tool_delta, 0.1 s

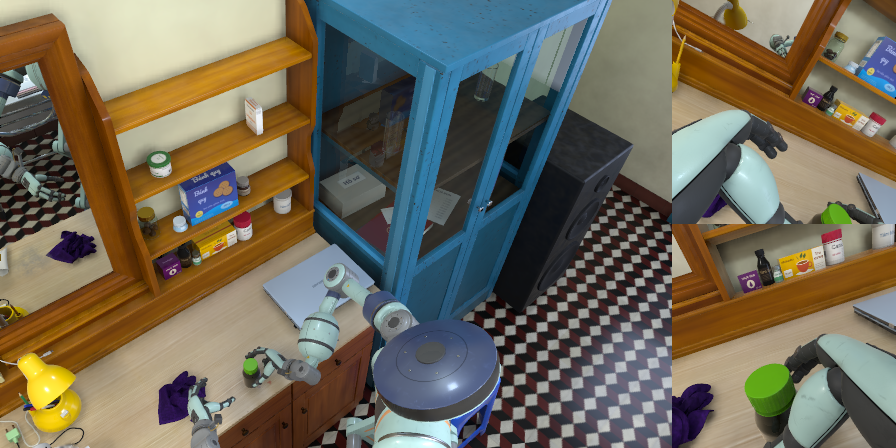R -183 1678 935, -75 64 -16, -24 -4 97, 83, tips 15 -2 125, 24 96 125, 6 96 125, -10 40 66. L -267 1560 798, 43 47 77, 87 0 -49, 86, tips 15 4 124, 24 -97 125, 6 -97 125, -10 -40 66. Camera 1744, 4 72 69, 100 -5 0

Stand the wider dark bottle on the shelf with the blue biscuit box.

R494499509497516504501t500500500i500500500m500500500r500500500 L500500500500500500499t500499500i500501500m500500500r500500500
